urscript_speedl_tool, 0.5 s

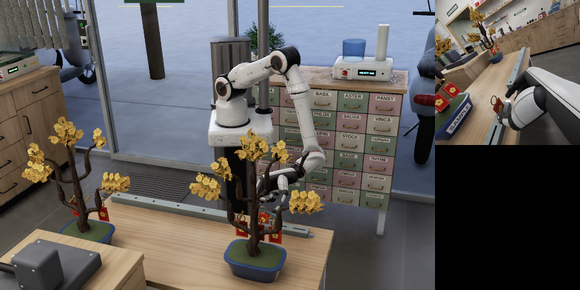R 134 964 1462, -32 53 -78, -93 -1 38, 27, tips 21 33 177, 22 100 178, 9 62 105, -14 57 94, -30 55 84. Base. Camera 1033, -2 43 90, 100 6 0

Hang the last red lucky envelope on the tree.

speedl(in_tool([0.000, 0.002, 0.022, 0.00, 0.00, 0.00]), a=5)
rq_move(205)
set_thumb([0.000, 0.000, 0.000])
set_index([0.000, 0.000, 0.000])
set_middle([0.000, 0.000, 0.000])
set_ring([0.000, 0.000, 0.000])
set_little([0.000, 0.000, 0.000])
set_base([0.000, 0.000, 0.000])
